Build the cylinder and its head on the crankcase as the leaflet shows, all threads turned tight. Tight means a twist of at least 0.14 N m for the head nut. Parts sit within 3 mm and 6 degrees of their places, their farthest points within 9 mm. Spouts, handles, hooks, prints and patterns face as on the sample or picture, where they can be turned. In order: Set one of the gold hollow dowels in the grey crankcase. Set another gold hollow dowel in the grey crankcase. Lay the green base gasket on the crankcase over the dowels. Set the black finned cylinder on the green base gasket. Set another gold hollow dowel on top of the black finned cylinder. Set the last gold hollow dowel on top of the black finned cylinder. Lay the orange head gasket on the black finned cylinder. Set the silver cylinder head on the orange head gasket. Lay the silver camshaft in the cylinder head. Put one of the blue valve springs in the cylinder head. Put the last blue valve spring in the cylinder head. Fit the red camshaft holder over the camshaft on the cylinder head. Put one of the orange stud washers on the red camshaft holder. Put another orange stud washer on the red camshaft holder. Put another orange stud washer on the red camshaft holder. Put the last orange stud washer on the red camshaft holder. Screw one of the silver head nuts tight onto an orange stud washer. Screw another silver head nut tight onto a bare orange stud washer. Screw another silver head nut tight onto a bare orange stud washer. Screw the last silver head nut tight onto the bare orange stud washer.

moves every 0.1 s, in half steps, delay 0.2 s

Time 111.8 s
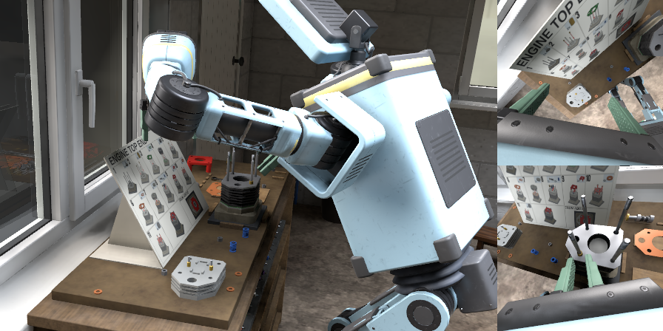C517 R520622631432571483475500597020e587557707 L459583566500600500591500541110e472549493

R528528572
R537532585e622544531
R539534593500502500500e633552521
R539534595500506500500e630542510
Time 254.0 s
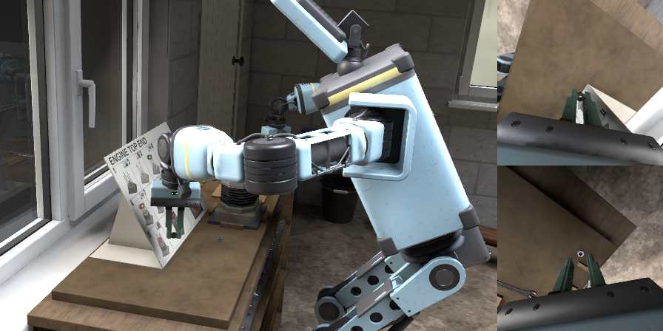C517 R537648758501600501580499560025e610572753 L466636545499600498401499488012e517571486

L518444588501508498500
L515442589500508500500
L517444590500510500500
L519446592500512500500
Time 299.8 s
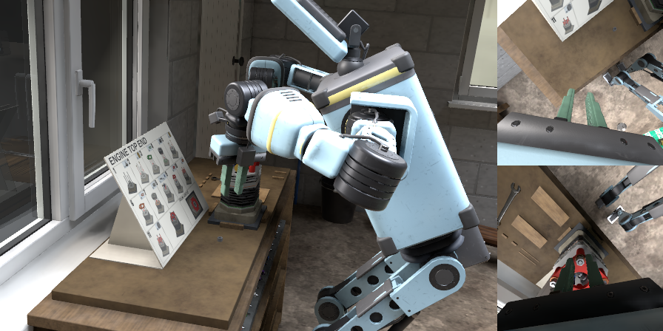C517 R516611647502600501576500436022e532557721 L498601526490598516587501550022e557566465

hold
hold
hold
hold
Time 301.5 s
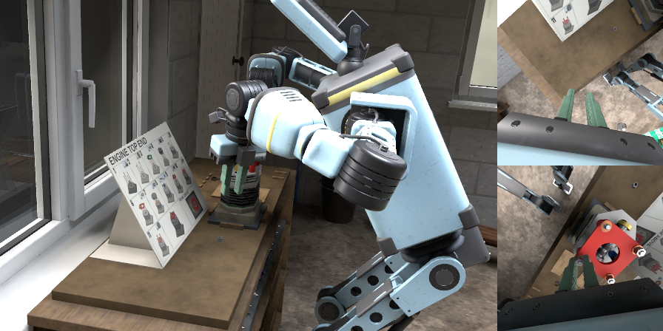C517 R516611648502600501414502448012e534550721 L498601526490598516587501549022e557566465

R497500495499610502500
R497500495499610502500e503478495
R495500497499610502500
R495498497501610502500
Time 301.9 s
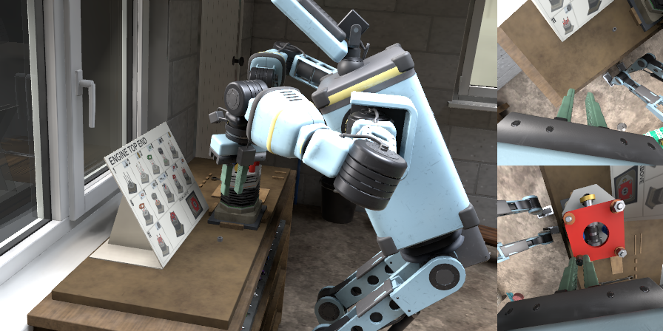C517 R517611648502600501404502528012e535546721 L498601526490598516587501549022e557566465

R495498497501610502500e504476493
R495498497501610502500
R494498498501610502500
R494498498501612504500
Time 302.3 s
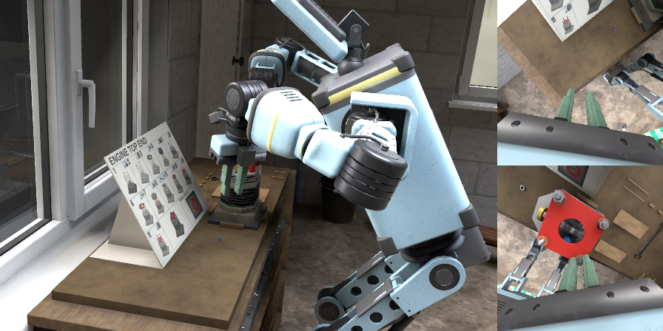C517 R517611648503600501456500590012e535542720 L498601526490598516587501549022e557566465

R492498498501610504500e505474489
R494498498501610502500e506470487
R494498500503610503500
R494498500503606503500
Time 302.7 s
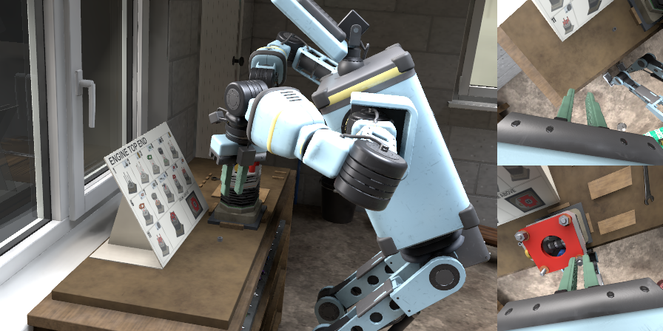C517 R517611647502600500538499593012e537538719 L498601526490598516587501550022e557566465

R494498500501590502500e506476487
R494498500501568502510
R494498500501538502500
hold
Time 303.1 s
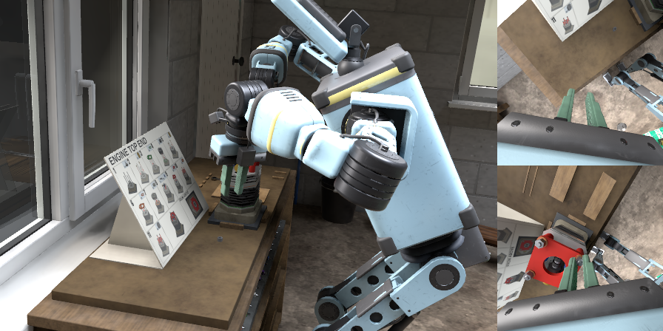C517 R517611647502600501589498545012e538533717 L498601526490598516587501549022e557566465

R499500502
R502500501500492500500
R502500501500454500500
R500500500501412498500
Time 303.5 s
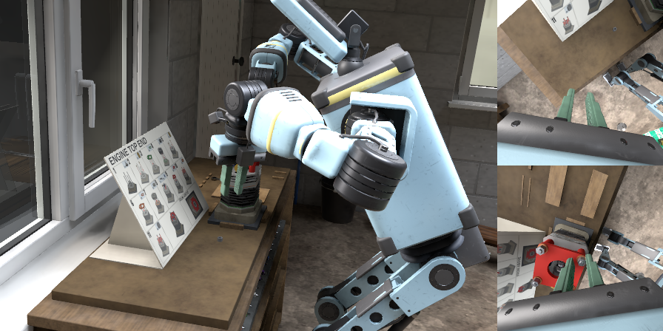C517 R516611648501600501594498535022e538532716 L498601526490598516587501549022e557566465

R500500500501394498500e492522506
R500500500500390500500
R500500500500388500500
R500500500498390499500e497518505
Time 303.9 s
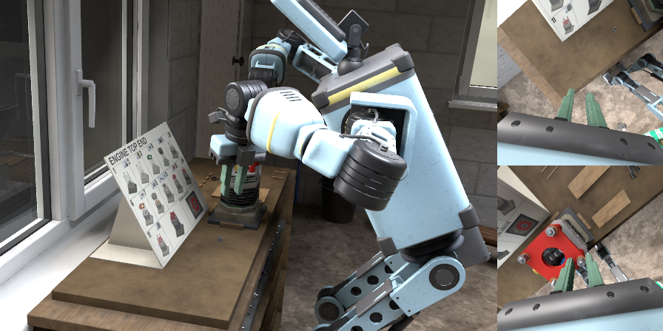C517 R516611647502600501553498585022e537535717 L498601526490598516587501549022e557566465

R500502500499390498500
R500500500501392498500
R500500500500390500500
R500500500498388499500e497520505
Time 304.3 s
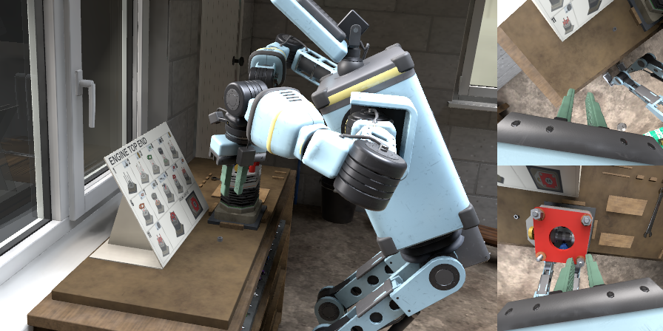C517 R516611648502600501473499596022e536540719 L498601526490598516587501549022e557566465

R500500500498388499500
R500500500500390500500e497514503
R500500500500392500500
R500500500501390498500
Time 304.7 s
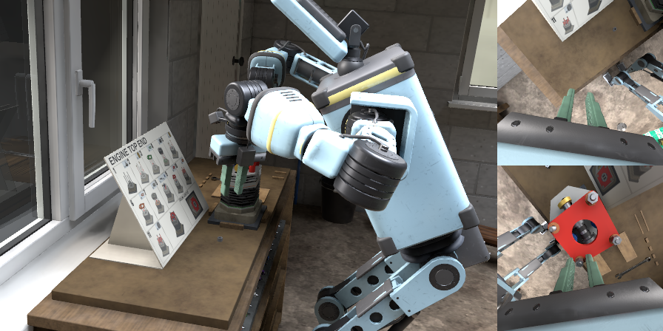C517 R516611648501600501410501545022e535545720 L498601526490598516587501549022e557566465

R500500500501390498500e496516501
R500502500499390498500
R500500500498390499500e499514504
R500500500498390499500
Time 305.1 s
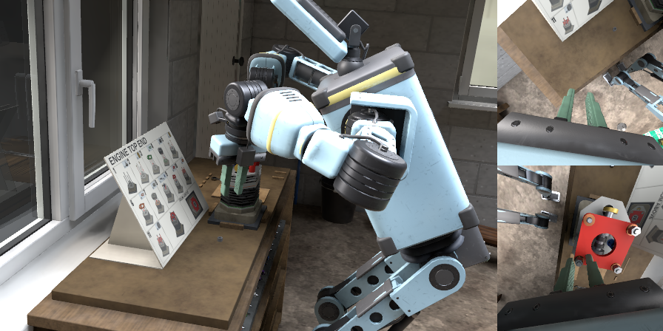C517 R516611647501600501407502464022e534548721 L498601526490598516587501549022e557566465

R500500500500390500500
R500500500500398500500e497510497
R500500500501434498500
R500500500500474500500
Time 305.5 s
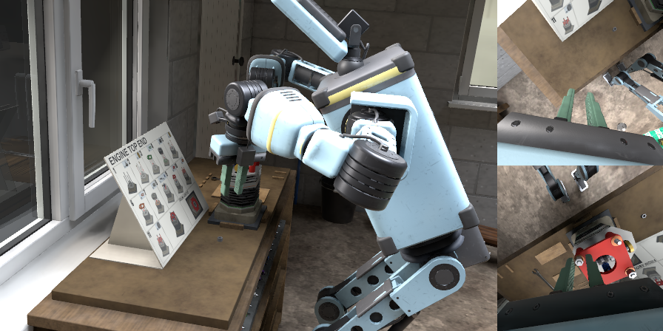C517 R516611648501600501463501407022e533552721 L498601526490598516587501549022e557566465

R500500500500494500500
hold
hold
R500500500500500500478
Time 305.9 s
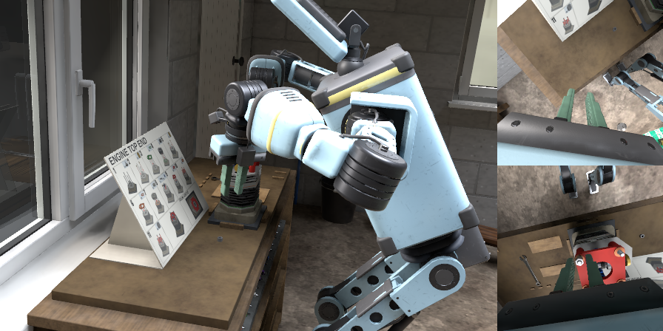C517 R516611648501600501484501401022e533553721 L498601526490598516587501549022e557566465

hold
hold
hold
hold
hold
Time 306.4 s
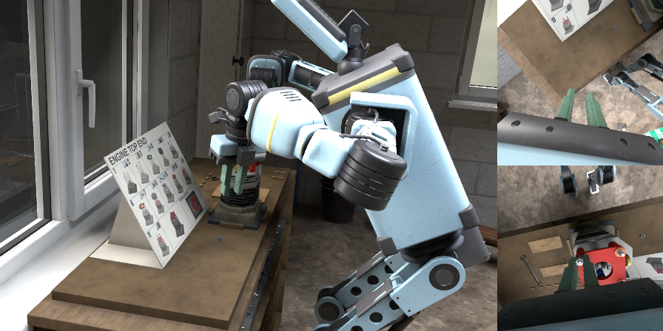C517 R516611648502600501484502401012e533553721 L498601526490598516587501549022e557566465

R501500498500548500500
R501500498500594500500
R501500498501610502500e502484499
R499500498501612502500
R499500498500612500500e503482497
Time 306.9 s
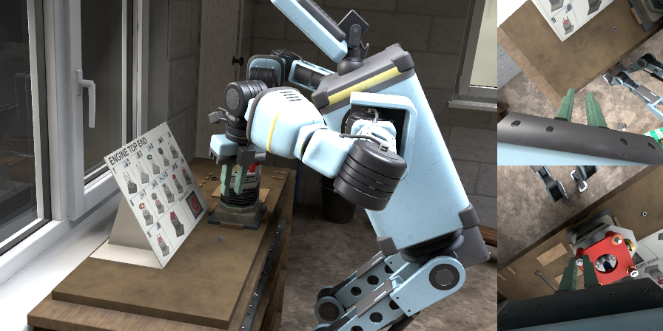C517 R516611648502600501443502418012e533552721 L498601526490598516587501549022e557566465

R499500496499610502500
R499500496499610502500e503478495
R497500495499610502500
R497500495499612502500
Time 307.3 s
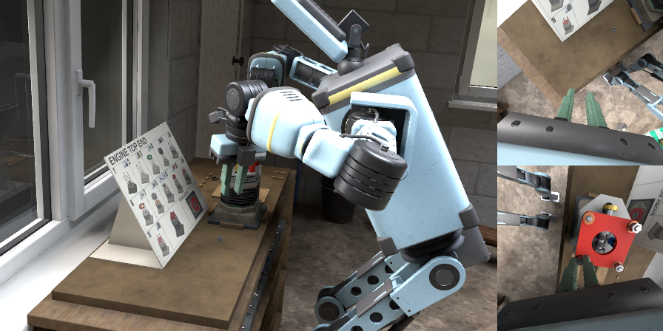C517 R517611648502600502401502487012e534548721 L498601526490598516587501549022e557566465

R497500497499612502500e503482495
R495500497499612502500
R495500497501610502500
R495500497501612502500e503476490
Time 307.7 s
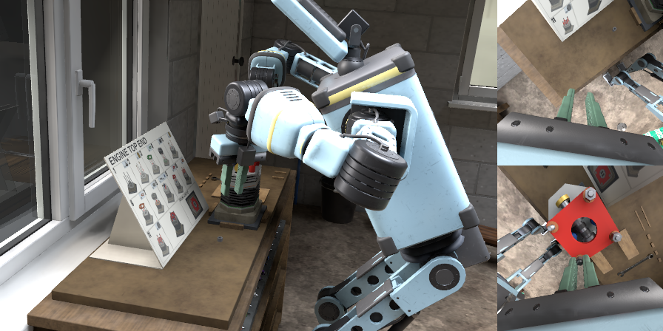C517 R517611648502600501424501565012e535545720 L498601526490598516587501549022e557566465

R495500497501612502500
R492500498501606502500
R492500498501594502500e505478495
R494500498501560504500
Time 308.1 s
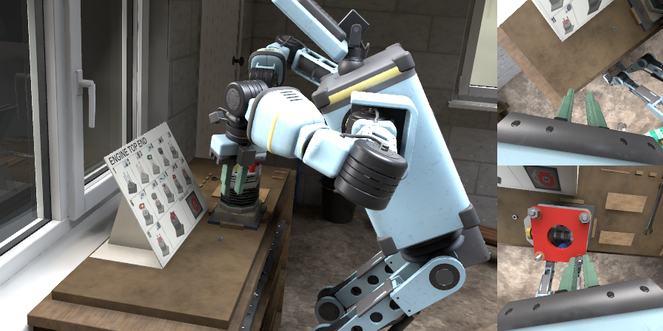C517 R517611648503600501495499600012e536540719 L498601526490598516587501549022e557566465

hold
hold
hold
R496500501500502500500 L497516520498490499503
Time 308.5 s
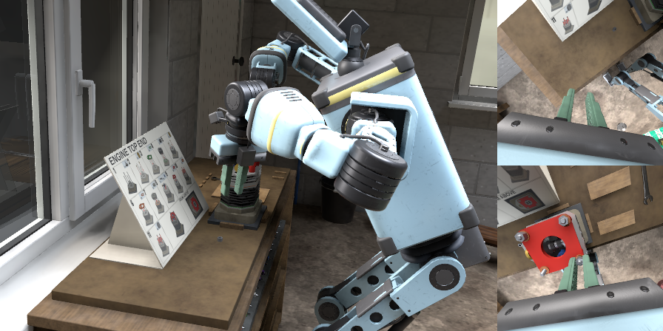C517 R517611648502600501529498596012e536538718 L498601526490598516587501550022e557566465

R496500501500500500510 L495532540497480497500
L492548562495470497500
R498496501 L490556574495462497500
R501478504 L493560581497460497500
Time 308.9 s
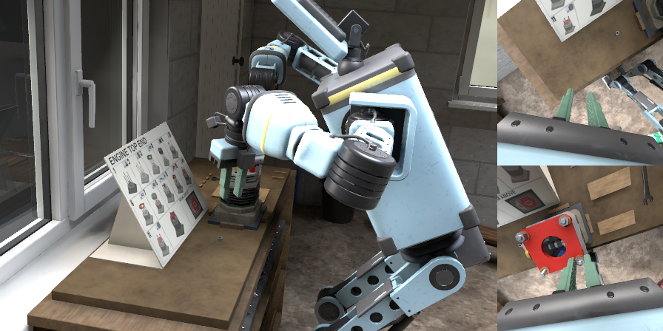C517 R517611648502600501529498596022e537538718 L497605532490599513581500558025e553566466

R505460512500502500500 L493562581497458495500
R514466541500510500500 L492560583497458495500
R521482574500520500500 L492560583495458495500e407528562
R528492597500524500500 L492560583495458495500e412528572
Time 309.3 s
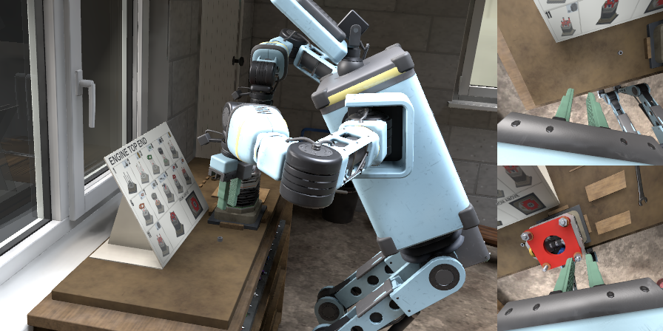C517 R517605650502600501530498595022e538536720 L495619550491599507560500580025e534570474

R531494601500526500500 L492562585497458495500e420530576
R529496599500526500500 L494562583499458496500e431538579
R529496599502526499500e588548567 L494560583499458496500
R529496599502524499500 L493558581500460494500
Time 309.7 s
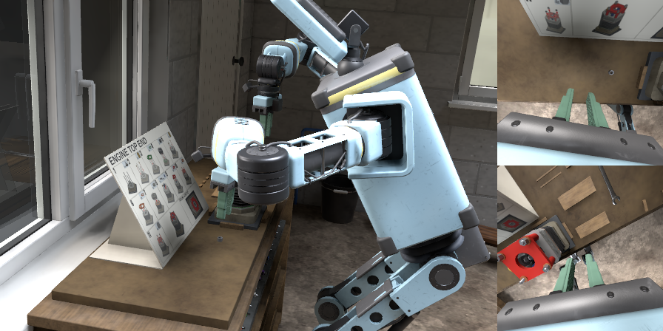C517 R523603670502600500547499588022e554538735 L494633568494600501532501595025e514577489

R529498601500524500500 L493558579500462494500
R529496599500526500500 L495546565499468496500
R532496598502526501500 L496532545501478498500
R529494599502524501500 L498516522501488498500
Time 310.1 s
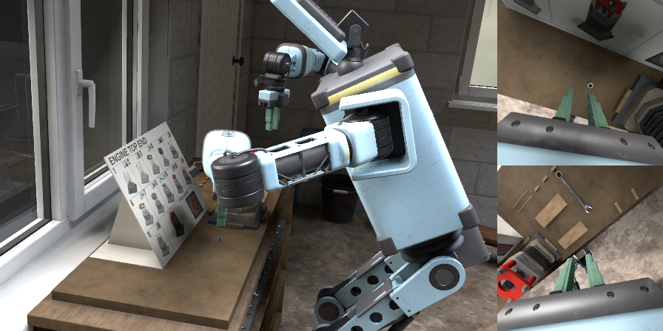C517 R530603692502600500563499577022e576549749 L492646586498600499503501600025e502587508

R528494595502524499500
R523496577502520499500
R515498552502514501500
R505498526
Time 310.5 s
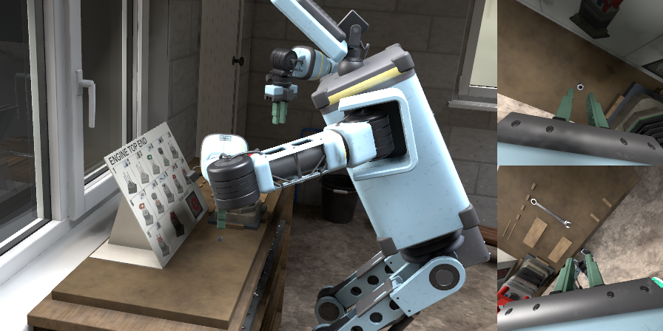C517 R536602712502600500576498564022e596560754 L492649590499600499495501600025e500590514

R500500508
R500500500
hold
L500504500
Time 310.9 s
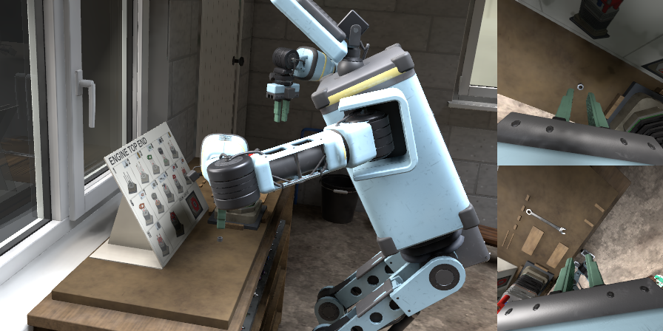C517 R537601717502600501579498561022e601563754 L492649590499600499495501600025e500590514

L500520500
L500536500
L500540500
L498538499
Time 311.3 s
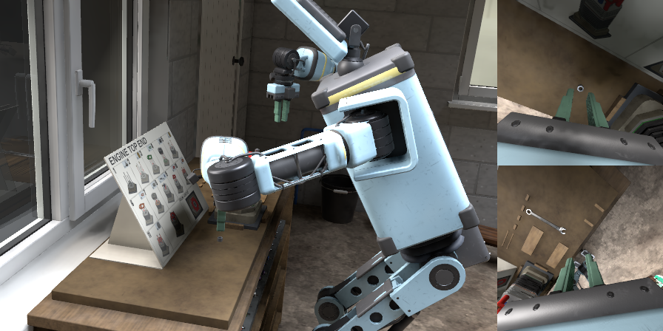C517 R538601717502600501579498561022e601563754 L492652590499600499496501600025e500591514

L500532500
L500526500
L500514500
hold
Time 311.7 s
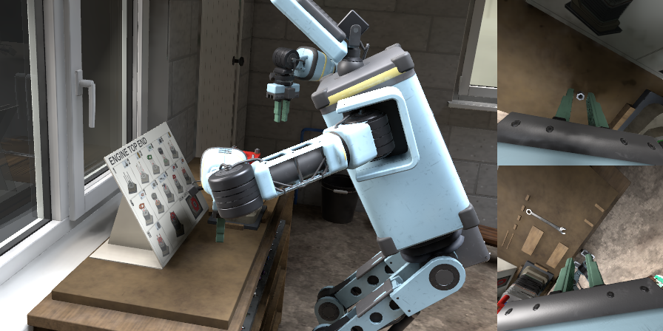C517 R537601717502600501579498561022e601563754 L492659590499600499496501600025e502595515

L500504500501500502475
hold
L500504500500500500500
hold
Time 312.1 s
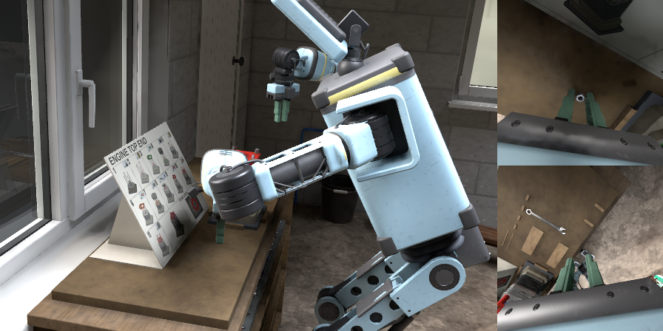C517 R538601717502600501579498561022e601563754 L491660590498600500496500600014e502596514

hold
hold
L501482502
L504458507500498500500e491476504
L509436521500490500500
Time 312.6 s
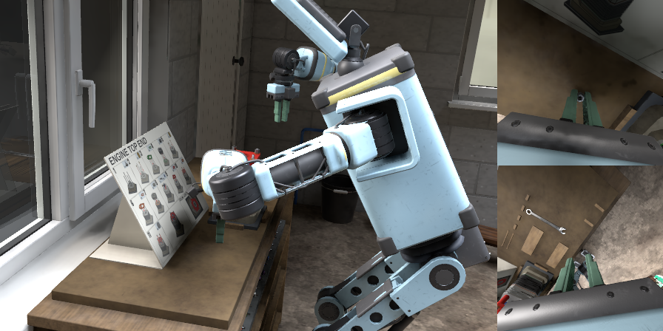C517 R538601717502600501579498561022e601563754 L491660590498600500496500600012e502596514

L517424536500484500500
L523418544498482499500
L523416546499480498500
L524414548501478498500
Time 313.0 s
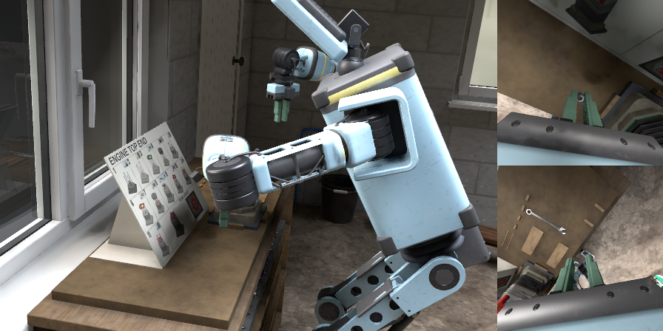C517 R537601717502600501579498561022e601563754 L494648595498600500489500599012e499591518

L524416548500478500500e477460554
L524416548500478500500e479450556
L524416548500478500500e481432555
L522418547500478500500e485424554
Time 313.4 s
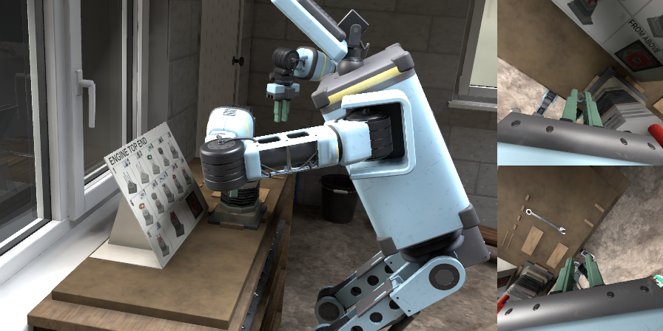C517 R537601717502600501579498561022e601563754 L499629605499600500473500596012e494583529

L524420550500476500500e492414554
L529432560501468498500e497428564
L534448567500462500500
L529472560500464500500
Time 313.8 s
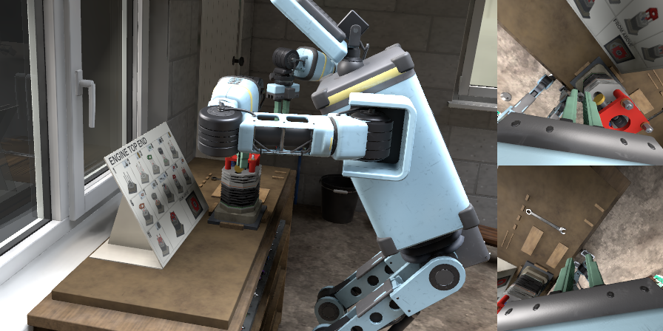C517 R537601717502600501579498561022e601563754 L504611616499600500457500590012e491567541

L521490545500472500500
L510500523502484501500
L504500507
hold
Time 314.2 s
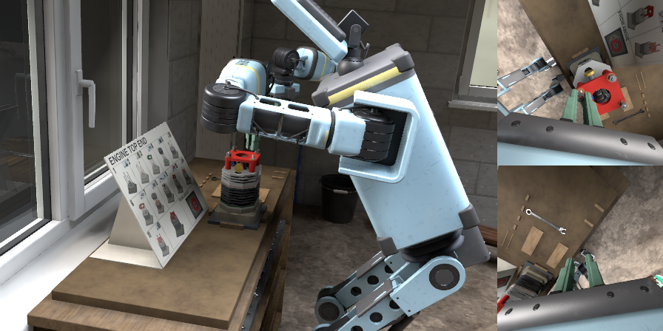C517 R538601717502600501579498561022e601563754 L510603629499600499435500576012e491560555

hold
L500512500
L501524498499502498500
L501526498
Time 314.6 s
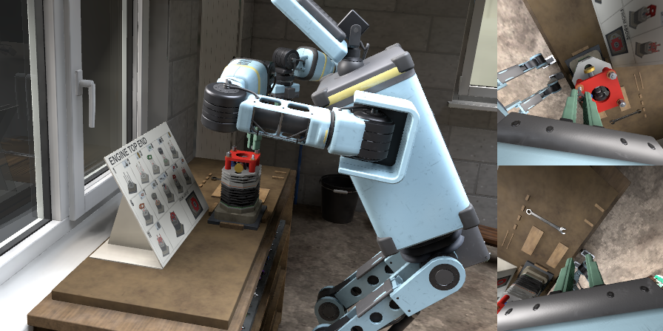C517 R537601717502600501579498561022e601563754 L511603630499600500433499575012e491560556

L498522499500500500500
L500520500
L500518500
L500510500
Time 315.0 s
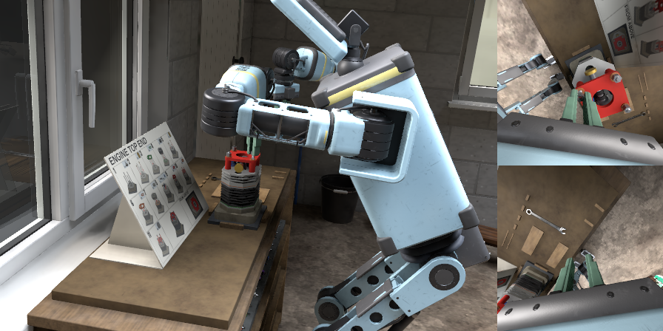C517 R537601717502600501579498561022e601563754 L511608629500600499434500575012e491563556

hold
hold
L500506500500546500500
L498506499501592498500
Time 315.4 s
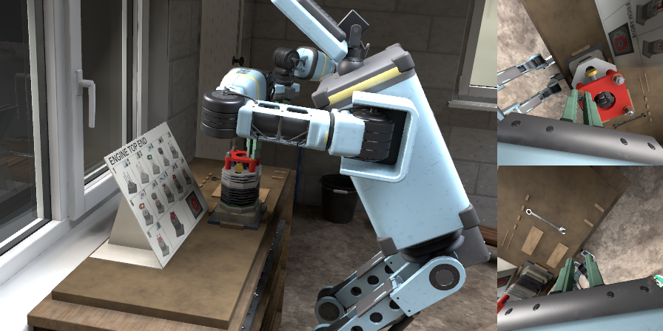C517 R538601717502600501579498561022e601563754 L511610629499600499434500575012e491564556

L498506499501610498500
L500504500500610500500
L500504500498612499500
L500504500498614499500
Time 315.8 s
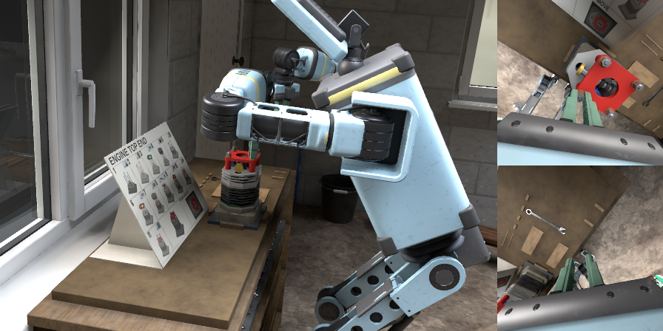C517 R538601717502600501579498561022e601563754 L511610629500600500492500600012e491565556

L498504499500612500500
L498504499498612499500
L499504498498612499500e500500500
L499504498498612499500
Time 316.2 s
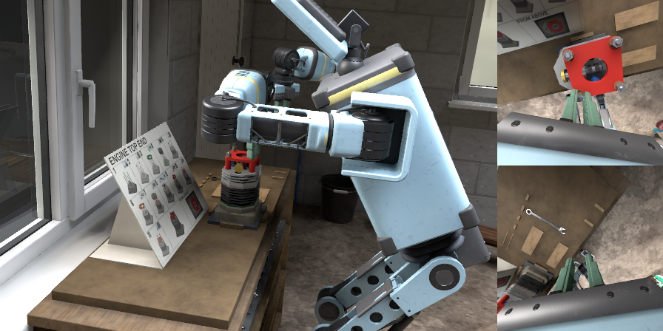C517 R538601717502600501579498561022e601563754 L511610630499600500569500573012e491567556

L499504498498612499500
L499504498498610499500
L499504498498612499500
L497504497498612499500
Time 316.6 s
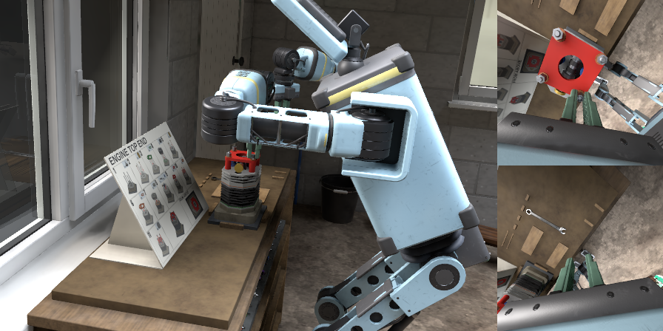C517 R538601717502600501579498561022e601563754 L511610630499600500600501498012e491567556

L497504497498612499500
L496504499498610499500e499484496
L496504499498610499500e500470494
L496504499498612499500
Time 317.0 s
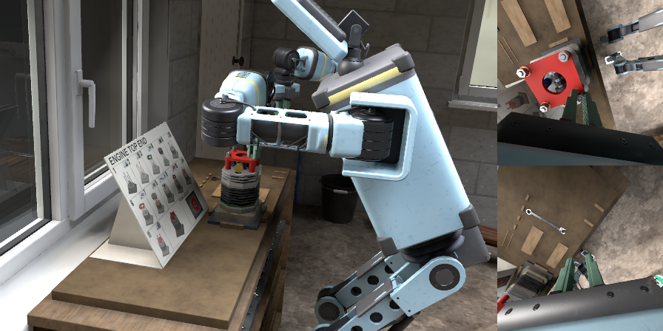C517 R538601717502600501579498561022e601563754 L511610630499600500565500424012e491569556

L496504499498612499500
L496504499498612499500
L496504499498612499500
L496504499498610499500
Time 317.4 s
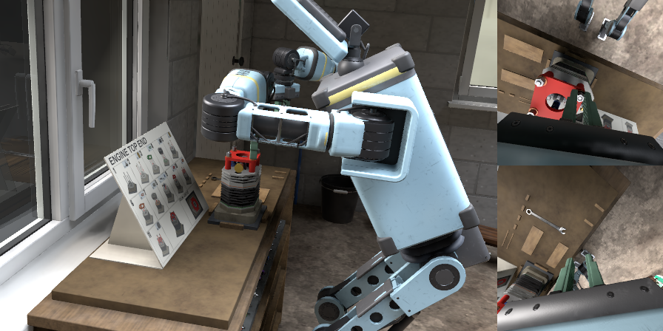C517 R538601717502600501579498561022e601563754 L511610629500600500488500401012e491566556

L496504499500610500500e500502500
L496504501500610500500
L496502501498602499500
L498502501498584499510
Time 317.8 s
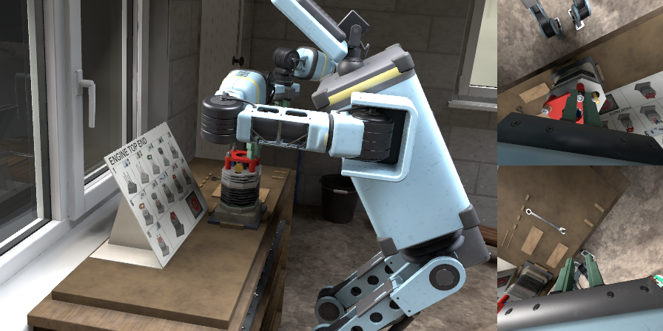C517 R538601717502600501579498561022e601563754 L511610629500600500419500442012e491567556

L498502501500550500500
L498502501500518500500
hold
L501500498500494500500
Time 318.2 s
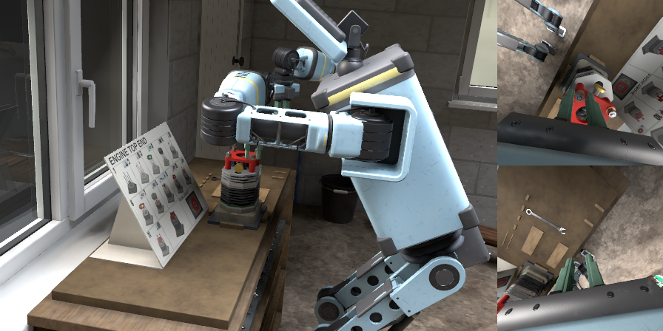C517 R537601717502600501579498561022e601563754 L511611630500600500401500488022e491568556

L500500500500454500500
L500500500499412502500
L500500500499394502500
L500500500500390500500
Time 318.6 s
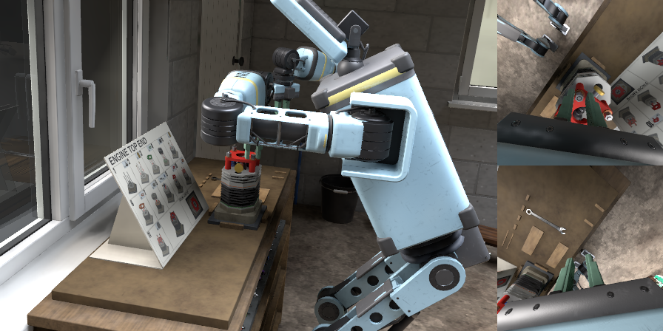C517 R537601717502600501579498561022e601563754 L511611629500600500406500465022e491568556

L500500500500388500500e501490498
L500500500500390500500
L500500500502390501500
L500502500502390501500
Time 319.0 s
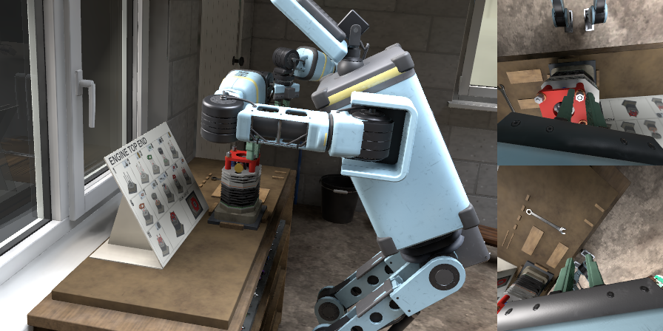C517 R537601717502600501579498561022e601563754 L511610629500600499462499407022e491566556

L500500500499390502500
L500500500499390502500
L500500500500390500500e501486498
L501500498500390500500
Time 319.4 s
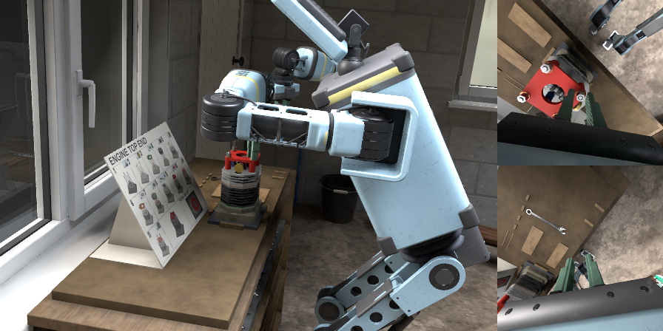C517 R537601717502600501579498561022e601563754 L511611629499600499543500410022e491565556

L500500500500390500500
L500500500502390501500
L500500500499390502500
L500500500499390502500
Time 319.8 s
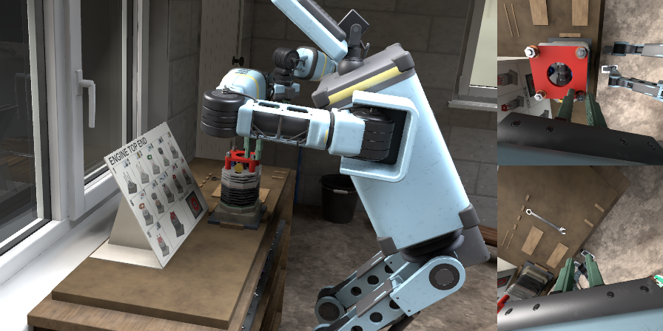C517 R537601717502600501579498561022e601563754 L511611629500600500596500471022e491563556

L500500500499390502500
L500500500500390500500
L500500500500390500500
L500500500499390502500
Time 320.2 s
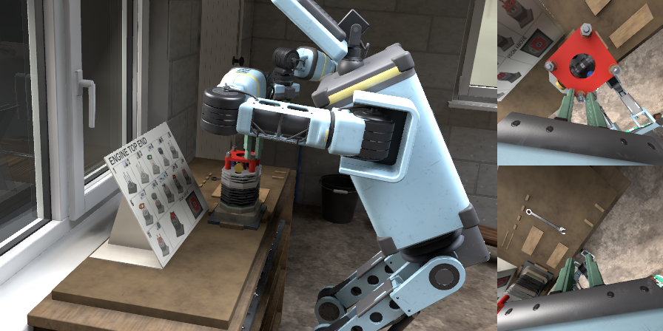C517 R537601717502600501579498561022e601563754 L511611629499600499585501552022e491562556

L500500500501390502500
L500500500502390501500e501486496
L500500500500388500500
L500500500500392500500
